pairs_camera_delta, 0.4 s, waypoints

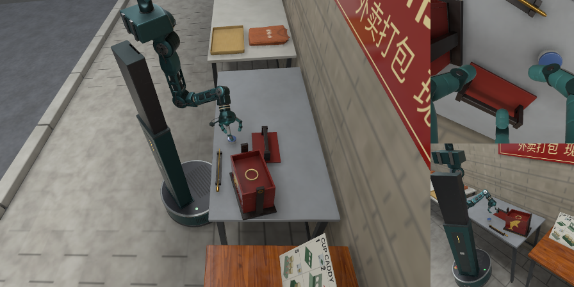R 96 -59 1549, 29 71 64, 10 -69 71, 73, tips 0 -45 153, 39 22 152, -39 22 152. Base. Camera 2121, -10 -65 -75

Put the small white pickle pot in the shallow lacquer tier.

position x=+6 y=-8 z=+140 rotation rx=+2.6 ry=-22.4 rz=-7.0 grip=+1 thumb thumb_x=+0 thumb_y=+1 thumb_z=+0 index index_x=-1 index_y=+0 index_z=+0 middle middle_x=+1 middle_y=+0 middle_z=+0 | base forward=+0 left=+0 turn_left=+0.0
